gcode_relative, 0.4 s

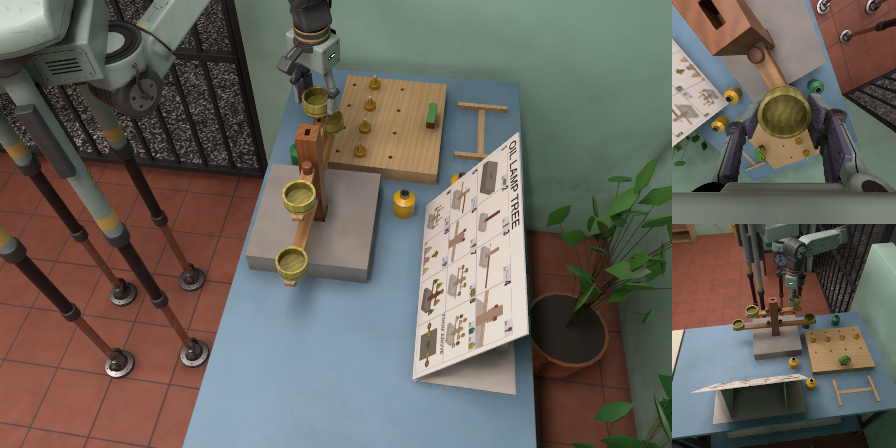R 606 -132 300, 0 1 -100, -65 76 1, 58. Base. Camera 518 -952 1033, 8 57 -82, 98 -18 -4

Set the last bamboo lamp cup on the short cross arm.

G91 G1 X0.6 Y-0.4 Z-24.9 A-0.2 B0.5 C0.0 S56.5
